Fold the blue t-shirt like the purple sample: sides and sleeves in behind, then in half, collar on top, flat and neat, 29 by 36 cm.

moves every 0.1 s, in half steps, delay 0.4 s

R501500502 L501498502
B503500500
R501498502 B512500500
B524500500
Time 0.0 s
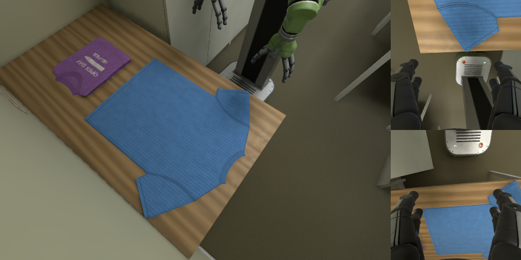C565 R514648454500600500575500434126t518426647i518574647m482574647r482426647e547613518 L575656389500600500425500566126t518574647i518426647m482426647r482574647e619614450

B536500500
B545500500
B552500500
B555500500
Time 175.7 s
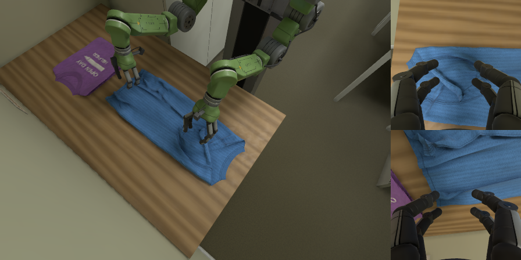C565 R425678390487598488568500426055t518464646i518536647m482535647r482465646e483644449 L499675324470587461421500562061t518539647i518462647m482461647r482539647e571646399

R518494502510492490500 L494492492508500494500
R516494501509494491500 L495494493507500495500
R510496500 L499496498505500497500
L500496500
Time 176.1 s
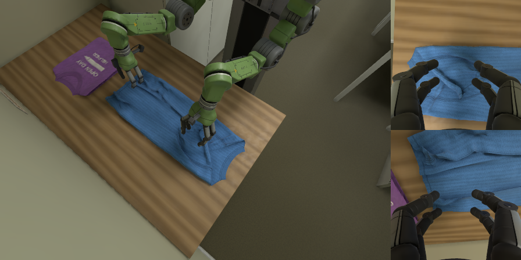C565 R428677390495600495571500430055t518464646i518536647m482535647r482465646e482640447 L498674322474591467421500562061t518539647i518462647m482461647r482539647e567643394

hold
R502498503
hold
B499500500
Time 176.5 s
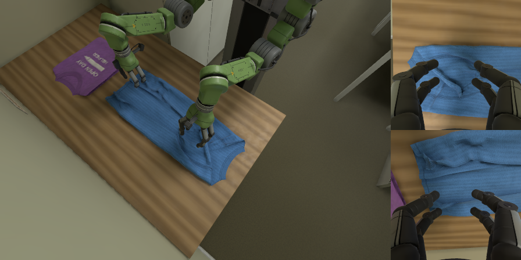C565 R431677390499600500574500432055t518464646i518536647m482535647r482465646e481637445 L497673320478593471421500562061t518539647i518462647m482461647r482539647e563640390

B493504500
B482510500
R507496503500500500500 B468517500
B457522500
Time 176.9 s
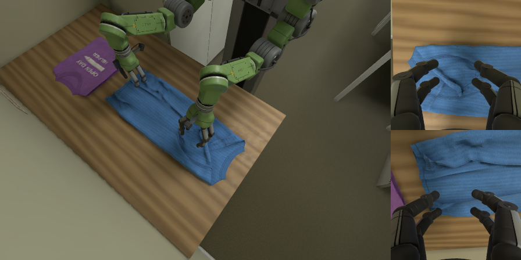C565 R431676391499600500574500432055t518464646i518536647m482535647r482465646e481637445 L497673320477593471421500562061t518539647i518462647m482461647r482539647e563640390

B449526500
B446528500
B446528500
B450526500
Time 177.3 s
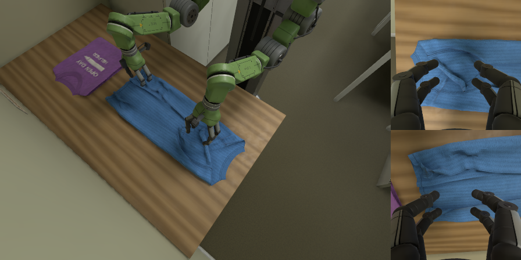C565 R443677395500600500574500432055t518464646i518536647m482535647r482465646e494637450 L508673325478593471421500562061t518539647i518462647m482461647r482539647e576640395

B457522500
B468517500
B480510499
B493505500
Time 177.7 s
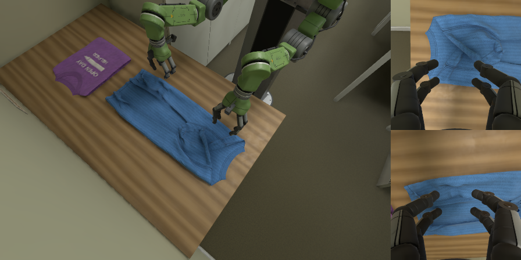C565 R468676404499600500574500432055t518464646i518536647m482535647r482465646e517637459 L533672334477593471421500562061t518539647i518462647m482461647r482539647e599640404

B499505500
B501511500
B501520500
B500528500
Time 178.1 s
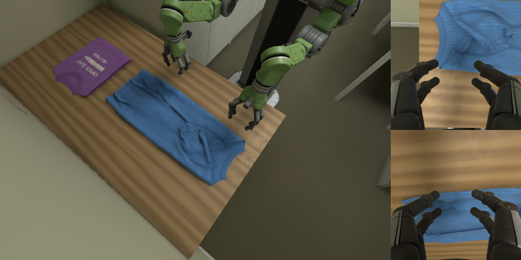C565 R478676409499600500574500432055t518464646i518536647m482535647r482465646e527637463 L544672338477593471421500562061t518539647i518462647m482461647r482539647e609640407

B499536500
B499543500
B500548500
B500553500
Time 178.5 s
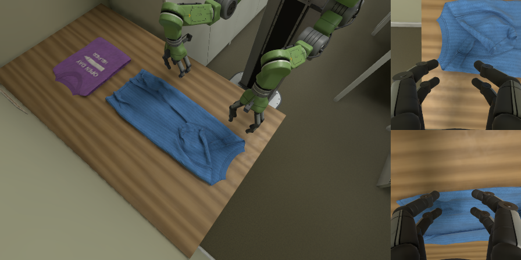C565 R481677403500600500573500432055t518464646i518536647m482535647r482465646e532637458 L547673333478593471421501562061t518539647i518462647m482461647r482539647e614640402

B500558500
B500563500
B500565500
B500568500
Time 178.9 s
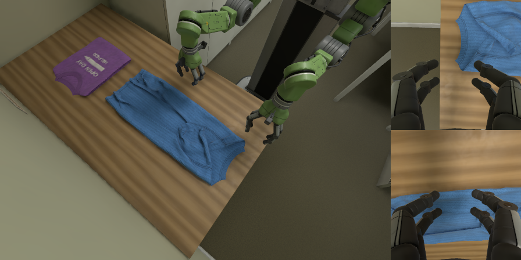C565 R495676392500600500574500432055t518464646i518536647m482535647r482465646e543637448 L561672322477593471421500562061t518539647i518462647m482461647r482539647e625640393

B500569500
B500570500
B500569500
B500568500
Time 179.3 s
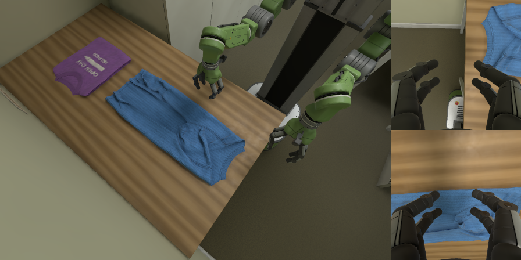C565 R518676372500600500574500432055t518464646i518536647m482535647r482465646e568637427 L583672302477593471421500562061t518539647i518462647m482461647r482539647e649640371

B500566500
R500498503 B500564500
B500560500
B500554501
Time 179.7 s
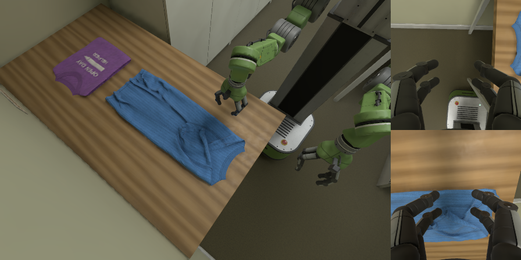C565 R539676352500600500574500432055t518464646i518536647m482535647r482465646e589637407 L605673282477593471421500562061t518539647i518462647m482461647r482539647e671640352

B500549501
B500543500
B500537499
B500530500
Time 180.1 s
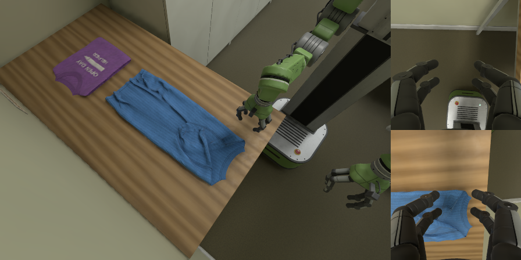C565 R559676335499600500574501432055t518464646i518536647m482535647r482465646e608637390 L625673265477593471421500562061t518539647i518462647m482461647r482539647e690640335

B500522500
B500514500
B500507500
B502505496
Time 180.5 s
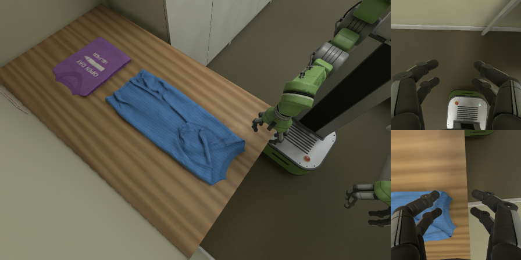C565 R569676326499600500574500432055t518464646i518536647m482535647r482465646e618637381 L635673255477593471421500562061t518539647i518462647m482461647r482539647e700640326

B507510486
B513519474
B518528462
B523536452
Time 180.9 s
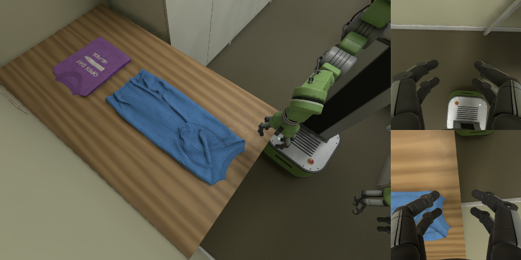C565 R573676322500600500573500432055t518464646i518536647m482535647r482465646e623637377 L639672252477593471422500562061t518539647i518462647m482461647r482539647e705640321

B529543442
B533548434
B537551428
B539554423
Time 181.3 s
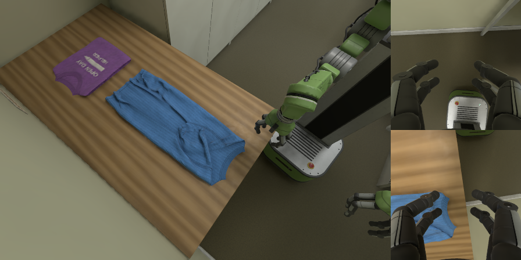C565 R570676324500600500566500425055t518464646i518536647m482535647r482465646e625637372 L628672247475593473428500570061t518539647i518462647m482461647r482539647e701640309

B541556420
B541557419
B540556421
B539555424
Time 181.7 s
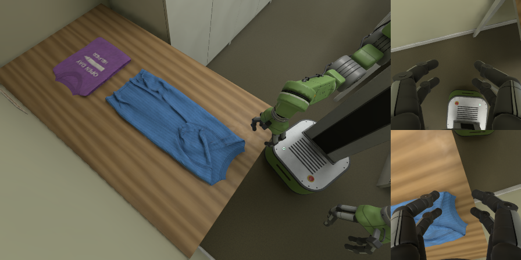C565 R565676326500600500552500414055t518464646i518536647m482535647r482465646e628637365 L609672240470593478442500581061t518539647i518462647m482461647r482539647e693640291

B536551429
B533547435
B529541442
B524535451
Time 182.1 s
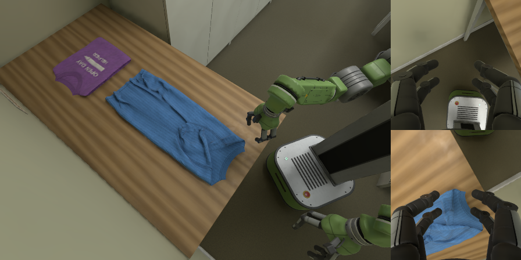C565 R559676330500600500528500404055t518464646i518536647m482535647r482465646e630637351 L579673236466593487465500594061t518539647i518462647m482461647r482539647e671640262

B518527462
B512519474
B506510486
hold
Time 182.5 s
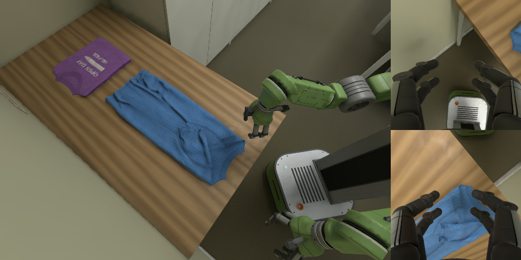C565 R555676334500600500511500401055t518464646i518536647m482535647r482465646e629637343 L558673238464593493481500598061t518539647i518462647m482461647r482539647e654640248

hold
hold
hold
hold
